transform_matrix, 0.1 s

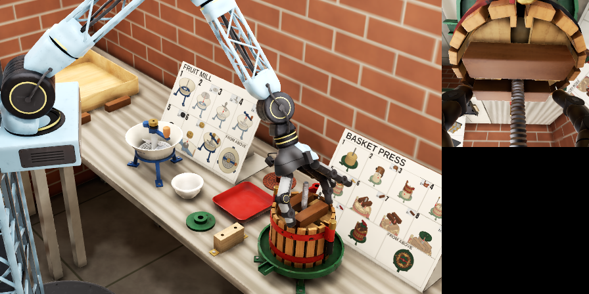R 753 -301 209, 27 -42 -86, 86 51 2, 118, tips 0 -75 175, 30 126 156, 0 67 179, -30 126 156. Base. Camera 278 -1556 1218, 16 83 -53, 98 -18 0
matrix: -0.428 0.862 0.273 0.753 0.750 0.507 -0.425 -0.301 -0.504 0.023 -0.863 0.209; gripper: 0.118; thumb: 0.000 -0.075 0.175; index: 0.030 0.126 0.156; middle: 0.000 0.067 0.179; ring: -0.030 0.126 0.156
base: 0.000 0.000 0.000

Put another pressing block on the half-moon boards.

gripper: 0.119; thumb: 0.000 -0.072 0.176; index: 0.030 0.125 0.157; middle: 0.000 0.069 0.178; ring: -0.030 0.125 0.157
